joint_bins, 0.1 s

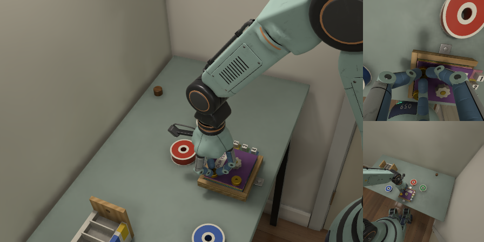R joints 29 7 127 9 36 99, 298 -174 51, 0 0 -100, -70 -72 0, 11, tips 0 -12 144, 12 6 145, -12 6 145. Torso joints 168. Base. Camera 283 425 816, 9 -70 -70, -100 -5 -8

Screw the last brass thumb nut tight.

128 126 128 127 130 128 23 128 128 128 128 128 128 128 128 128 128 128 128 128
